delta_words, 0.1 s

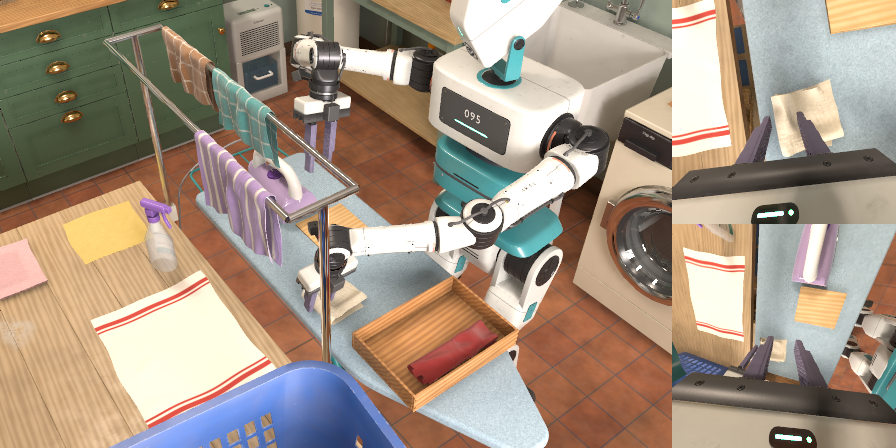R -48 971 1334, -9 97 -23, 79 21 57, 39. L -46 1199 1111, -15 95 28, 82 -4 58, 48. Base. Camera 2102, 0 66 76, 100 1 0

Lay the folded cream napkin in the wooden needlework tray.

R right 0 tipaway 0 L down 4 B500500500
